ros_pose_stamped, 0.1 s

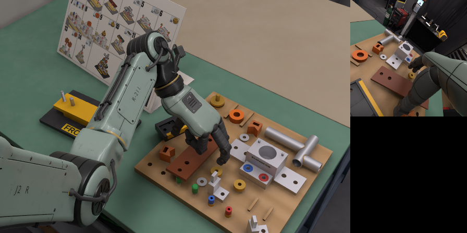R 614 -93 71, 0 0 -100, -25 -97 0, 115, tips 19 -12 148, 30 124 149, 8 123 150, -13 48 80. Base. Camera 15 -265 819, 64 25 -73, 36 -93 -1
pose: {position: {x: 0.6142, y: -0.0929, z: 0.0711}, orientation: {x: -0.992, y: 0.127, z: 0.001, w: 0.001}}
gripper: {position: 0.1152}
thumb: {thumb_x: 0.0195, thumb_y: -0.0122, thumb_z: 0.1477}
index: {index_x: 0.0302, index_y: 0.1244, index_z: 0.1490}
middle: {middle_x: 0.0078, middle_y: 0.1227, middle_z: 0.1498}
ring: {ring_x: -0.0133, ring_y: 0.0483, ring_z: 0.0797}
base: {forward: 0.0000, left: 0.0000, turn_left: 0.000}

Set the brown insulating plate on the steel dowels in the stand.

pose: {position: {x: 0.6143, y: -0.0929, z: 0.0712}, orientation: {x: -0.992, y: 0.127, z: 0.001, w: 0.001}}
thumb: {thumb_x: 0.0194, thumb_y: -0.0125, thumb_z: 0.1476}
index: {index_x: 0.0304, index_y: 0.1252, index_z: 0.1485}
middle: {middle_x: 0.0079, middle_y: 0.1258, middle_z: 0.1497}
ring: {ring_x: -0.0133, ring_y: 0.0483, ring_z: 0.0798}
